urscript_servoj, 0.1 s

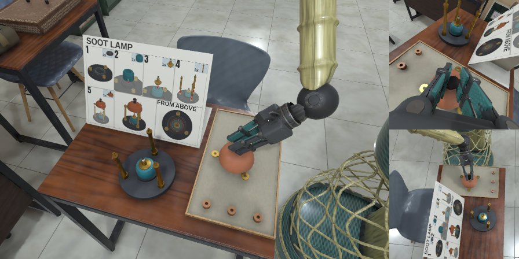R joints 119 2 56 131 41 62 123, 545 194 107, 62 32 -71, 46 -89 0, 21. Torso joints 562. Camera 472 605 671, 28 -56 -78, -90 -44 -1
servoj([2.0782, 0.0375, 0.9764, 2.2849, 0.7229, 1.0761, 2.1518])
rq_move(208)
set_torso([0.562])

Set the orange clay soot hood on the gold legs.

servoj([2.1423, 0.0831, 0.9850, 2.2468, 0.7611, 0.9346, 2.0266])
rq_move(255)
set_torso([0.563])
